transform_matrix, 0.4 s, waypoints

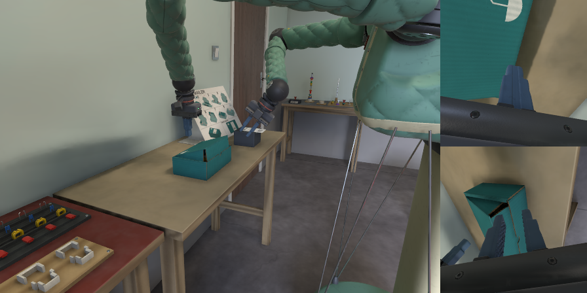R 558 -128 917, 57 7 -82, -82 3 -57, 24. L 764 -15 921, -1 -11 -99, 99 -11 0, 0. Base. Camera 296 978 1202, 31 -90 -30, -95 -32 0
right matrix: 0.010 -0.821 0.571 0.558 -0.997 0.033 0.066 -0.128 -0.073 -0.571 -0.818 0.917; gripper: 0.024
left matrix: 0.111 0.994 -0.008 0.764 0.987 -0.111 -0.113 -0.015 -0.114 0.005 -0.994 0.921; gripper: 0.000
base: 0.000 0.000 0.000

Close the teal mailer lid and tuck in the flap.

right matrix: 0.003 -0.471 0.882 0.534 -0.998 -0.062 -0.030 -0.225 0.068 -0.880 -0.470 0.907
left matrix: 0.106 0.994 0.002 0.678 0.994 -0.106 0.002 -0.015 0.002 0.001 -1.000 0.924
